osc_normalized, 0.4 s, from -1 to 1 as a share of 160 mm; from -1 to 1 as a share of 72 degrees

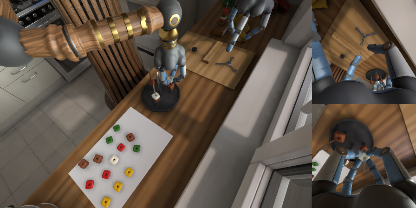R 579 6 125, 0 0 -100, 96 29 0, 27, tips 0 -23 178, 23 0 178, 0 23 177, -23 0 178. L 675 367 198, 0 0 -100, 98 20 0, 36, tips 0 28 179, 146 0 157, 0 -28 179, -146 0 157. Camera 904 -294 637, -44 26 -86, 66 74 -11

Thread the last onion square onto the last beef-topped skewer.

[-0.004, 0.001, -0.191, 0.000, 0.000, 0.000, 0.88, 0.000, 0.000, 0.000, 0.000, 0.000, 0.000, 0.000, 0.000, 0.000, 0.000, 0.000, 0.000, 0.000, 0.000, 0.000, 0.000, 0.000, 0.000, 0.63, 0.000, 0.000, 0.000, 0.000, 0.000, 0.000, 0.000, 0.000, 0.000, 0.000, 0.000, 0.000]
